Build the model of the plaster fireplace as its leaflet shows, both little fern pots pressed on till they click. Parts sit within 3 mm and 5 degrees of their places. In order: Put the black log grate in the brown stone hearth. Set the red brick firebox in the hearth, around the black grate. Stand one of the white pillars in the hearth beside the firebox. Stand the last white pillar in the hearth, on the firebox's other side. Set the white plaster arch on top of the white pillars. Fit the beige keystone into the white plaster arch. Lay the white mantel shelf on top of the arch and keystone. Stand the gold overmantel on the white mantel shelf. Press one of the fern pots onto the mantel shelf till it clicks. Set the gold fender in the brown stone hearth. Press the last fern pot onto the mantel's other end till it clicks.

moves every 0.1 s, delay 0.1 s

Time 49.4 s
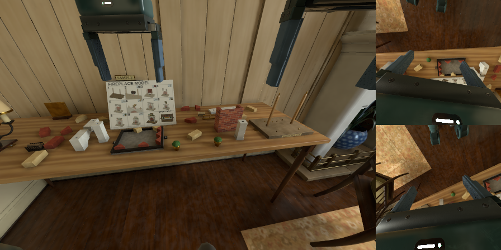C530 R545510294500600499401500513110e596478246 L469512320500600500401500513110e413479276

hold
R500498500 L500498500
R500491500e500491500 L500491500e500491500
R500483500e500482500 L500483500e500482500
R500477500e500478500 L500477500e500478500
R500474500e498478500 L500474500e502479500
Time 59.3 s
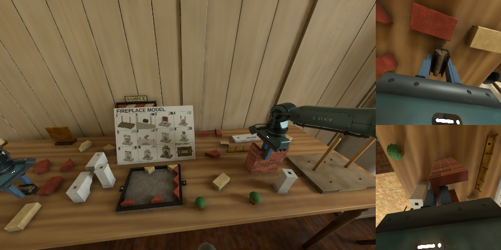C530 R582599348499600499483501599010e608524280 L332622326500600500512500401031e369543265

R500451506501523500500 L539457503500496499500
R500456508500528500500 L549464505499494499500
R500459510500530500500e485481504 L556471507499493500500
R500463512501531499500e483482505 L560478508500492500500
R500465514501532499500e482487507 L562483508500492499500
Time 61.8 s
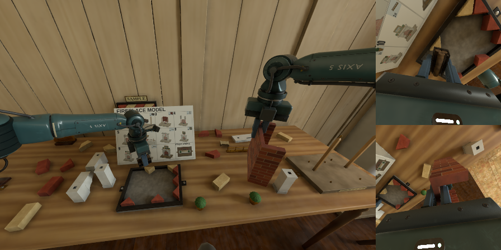C530 R558564336500600500593500464010e600501275 L449608350500600500553500415031e395536302

B501497498
B504493494
B507487490
B510482486
B513478482
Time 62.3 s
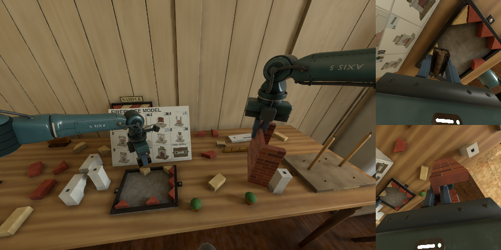C530 R558564336500600500593500464010e599501275 L449608350500600500553500415031e394536301

B516474479
B517471476
B518468474
B520465472
B521463471
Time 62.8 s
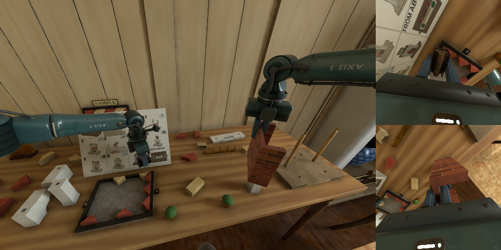C530 R558564336500600500593500464010e600501274 L449608350500600500553500415031e395536302

B521463471
B521463470
B521464471
B520465472
B519467473
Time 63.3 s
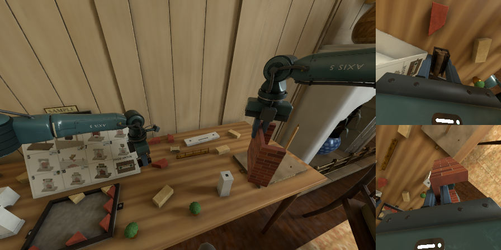C530 R558564336500600500593500464010e597501275 L449608350500600500553500415031e392536300

B517470475
B516473478
B514477482
B511481485
B508486489
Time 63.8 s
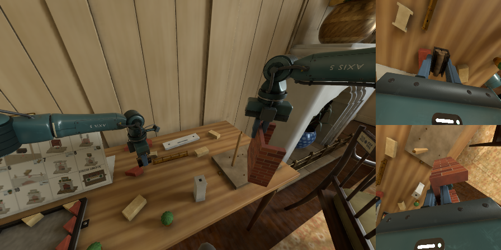C530 R558564336500600500593500464010e598501274 L449608350500600500553500415031e393536300

B505492493
B502497497
B504497496
B510492491
B518485483
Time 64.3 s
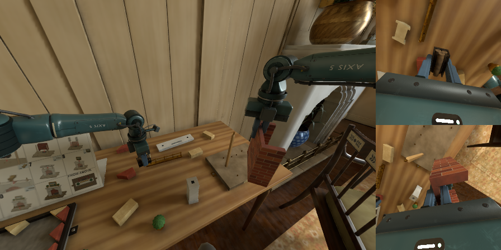C530 R558564336500600500593500464010e600501275 L449608351500600500553500415031e395536301

B526478475
B532473469
B537469465
B541466461
B543464459
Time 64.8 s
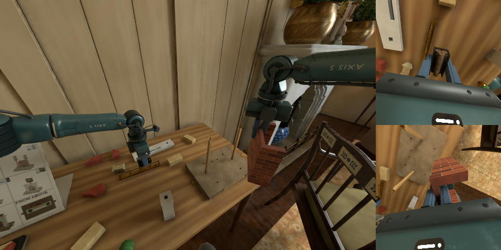C530 R558564336500600500593500464010e597501274 L449608350500600500553500415031e392536298

B543464459
B543464459
B540466461
B536470465
B532473469
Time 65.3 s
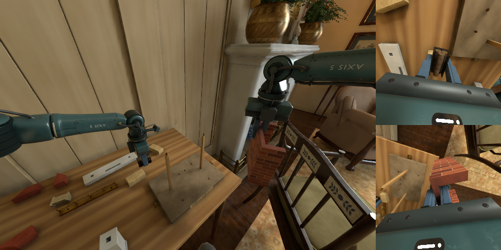C530 R558564336500600500593500464010e600501274 L449608350500600499553500415031e395536301

B526479475
B519485482
L499499499 B511491489
hold
R499498499
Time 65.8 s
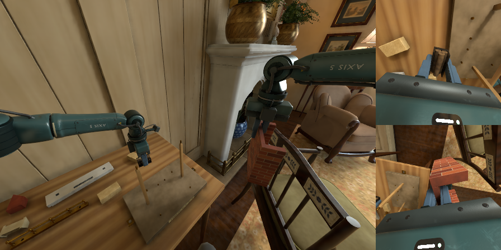C530 R558564336500600500593500464010e599501274 L449608350500600500553500415031e395536301

hold
hold
hold
hold
hold
L503503498500499500500
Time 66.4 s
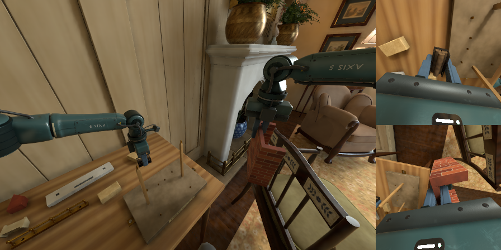C530 R558564336500600500593500464010e600501275 L449608350500600500553500415031e395536302

L509507496500498500500
L518515490500496500500
L526519483500493499500
L533509477501490499500
L535496474501489500500
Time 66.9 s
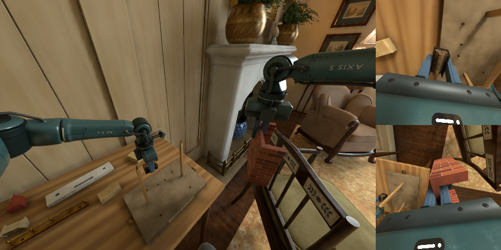C530 R558564336500600500593500464010e600501275 L456613346500600500558500418031e398538304

L529496478501492500500
L519506484500494499500
L509515491
L504518496500498500500
L501513499
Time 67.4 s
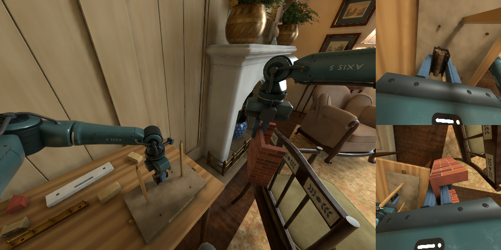C530 R558564336500600500593500464010e600501275 L469617336501600501569500427031e403539307

L500504500
hold
hold
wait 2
L499501501
L499503501
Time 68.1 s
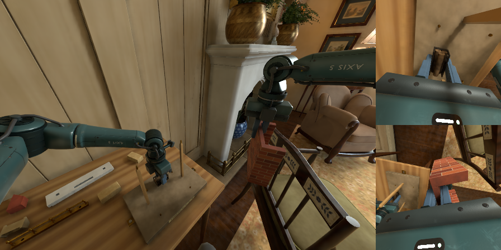C530 R558564336500600500593500464010e600501275 L470619336500600501569501428031e404541308

L499505501
L499505502e502500501
L499505502e502499501
L500505501
L500505500
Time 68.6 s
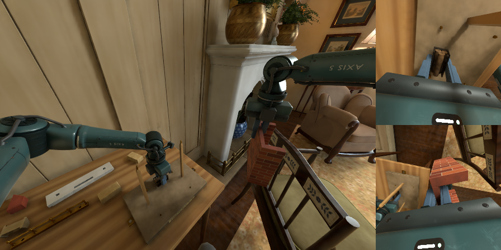C530 R558564336500600500593500464010e600501275 L469622337500600501569501428031e404541308

L500505500
L500506500
L500505500
L500504500
hold
